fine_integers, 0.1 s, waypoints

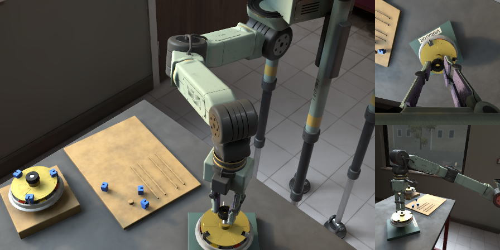R 586 493 956, 0 0 -100, -67 75 0, 28. Base. Camera 889 1048 1780, -27 -68 -68, -93 37 0
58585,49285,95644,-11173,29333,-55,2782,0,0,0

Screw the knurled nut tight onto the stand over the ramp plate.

58400,49464,95035,-12477,28832,84,0,50,14,0
